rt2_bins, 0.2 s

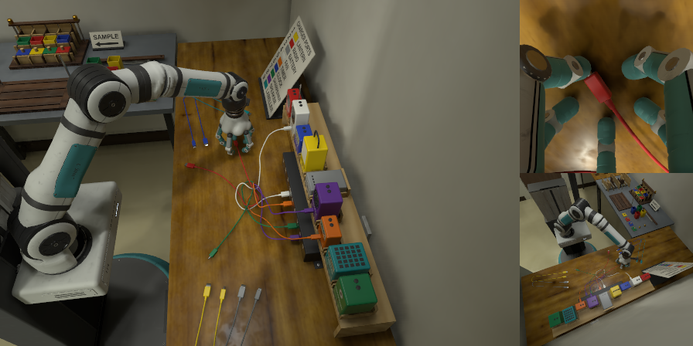R 539 383 15, 0 2 -100, 13 -99 -2, 54, tips 0 -35 146, 33 -11 147, 21 28 146, -20 28 146, -33 -11 147. Base. Camera 509 -465 906, 8 62 -78, 99 -12 1

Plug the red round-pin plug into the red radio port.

0 128 128 128 128 128 128 182 128 131 128 125 129 128 126 126 128 130 125 128 131 129 128 128 128 128
